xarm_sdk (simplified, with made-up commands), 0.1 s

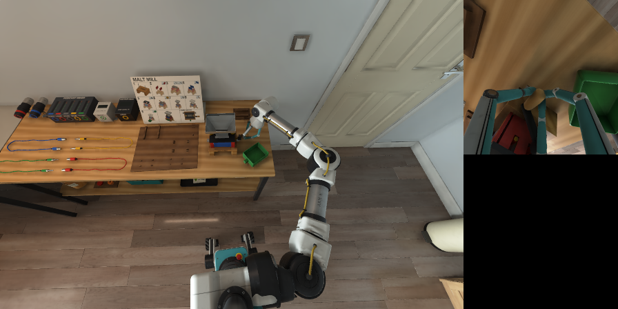R 750 -182 54, 3 31 -95, -100 -3 -4, 6, tips 0 -16 198, 2 2 196, -7 7 197. Base. Camera 154 -17 979, 46 -6 -88, -13 -99 0
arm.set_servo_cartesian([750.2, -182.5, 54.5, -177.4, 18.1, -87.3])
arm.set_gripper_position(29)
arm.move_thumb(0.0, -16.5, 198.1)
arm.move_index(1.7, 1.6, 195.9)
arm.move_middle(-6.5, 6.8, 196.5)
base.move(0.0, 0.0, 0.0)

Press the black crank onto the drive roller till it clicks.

arm.set_servo_cartesian([749.2, -186.0, 56.9, -177.3, 18.2, -87.1])
arm.set_gripper_position(0)
arm.move_thumb(0.0, -0.5, 193.1)
arm.move_index(-8.2, -4.9, 190.7)
arm.move_middle(4.4, -2.3, 191.3)
